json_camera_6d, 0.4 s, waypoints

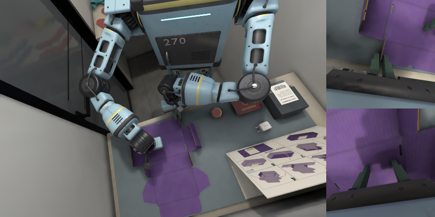R -39 204 774, 19 38 91, -96 28 9, 58. L 75 43 785, 26 67 69, -95 29 8, 10. Base. Camera 798, -19 -38 -91
{"right": {"position": [-0.039, 0.204, 0.774], "rotation": [0.221, 0.882, -0.416, -0.956, 0.280, 0.087], "gripper": 0.058}, "left": {"position": [0.075, 0.043, 0.785], "rotation": [0.152, 0.681, -0.716, -0.953, 0.294, 0.078], "gripper": 0.010}, "base": [0.000, 0.000, 0.000]}

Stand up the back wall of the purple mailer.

{"right": {"position": [-0.036, 0.209, 0.788], "rotation": [0.223, 0.883, -0.413, -0.954, 0.285, 0.092], "gripper": 0.058}, "left": {"position": [0.073, 0.045, 0.783], "rotation": [0.152, 0.680, -0.717, -0.953, 0.294, 0.077], "gripper": 0.005}, "base": [0.000, 0.000, 0.000]}
